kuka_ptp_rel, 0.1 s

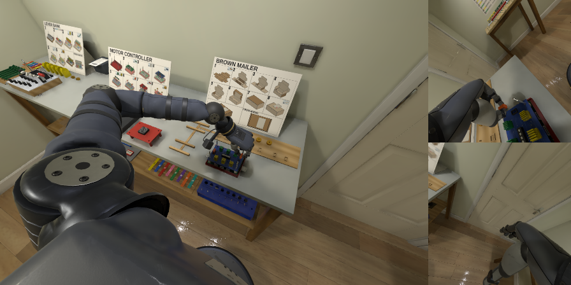R joints -8 65 54 127 79 -105 16, 357 -451 331, 0 0 -100, 100 0 0, 96, tips 15 -12 123, 21 106 124, 4 106 125, -13 107 122, -28 104 102. L joints 63 65 -83 112 88 -40 -37, 473 196 88, 16 -1 -99, -28 96 -5, 0, tips 15 -38 124, 17 -56 125, 7 -45 63, -10 -42 56, -22 -41 51. Torso joints 735. Base. Head 38 50. Camera 109 48 622, 50 40 -77, 62 -78 0

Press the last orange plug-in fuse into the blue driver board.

R: PTP_REL {A1 0.00, A2 -0.09, A3 0.15, A4 0.14, A5 0.03, A6 -0.13, A7 0.02}
L: PTP_REL {A1 0.86, A2 0.25, A3 -2.04, A4 -0.04, A5 0.19, A6 1.36, A7 -0.39}
